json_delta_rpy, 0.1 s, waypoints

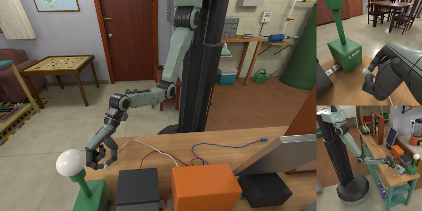R 756 184 47, 14 51 -85, 96 -27 0, 1, tips 22 41 128, 24 69 131, 8 54 75, -13 52 67. Base. Camera 837 583 557, -57 -62 -55, -73 68 -1

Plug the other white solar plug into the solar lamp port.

{"arm": {"position": {"x": 10.5, "y": -4.1, "z": -2.4}, "rotation": {"roll": 0.0, "pitch": -0.4, "yaw": -2.1}, "grip": 0.00, "thumb": {"thumb_x": 1.6, "thumb_y": 9.2, "thumb_z": -4.1}, "index": {"index_x": 2.3, "index_y": -10.0, "index_z": -5.9}, "middle": {"middle_x": 0.0, "middle_y": -0.3, "middle_z": 0.8}, "ring": {"ring_x": 0.0, "ring_y": 0.1, "ring_z": 0.0}}, "base": {"forward": -0.1, "left": 0.0, "turn_left": 0.0}}
